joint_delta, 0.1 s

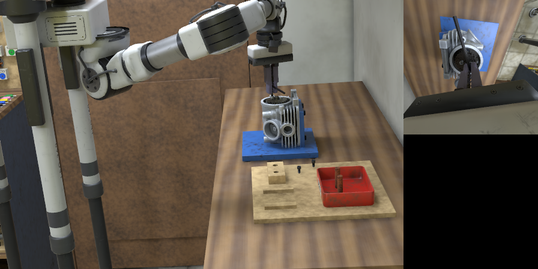R joints 34 109 -85 113 110 -87 150, 638 189 171, 0 0 -100, -94 -33 0, 4. Torso joints 651. Base. Camera 628 -1573 657, -10 94 -32, 99 8 -8

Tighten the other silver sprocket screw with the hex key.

R500494511497499487454496
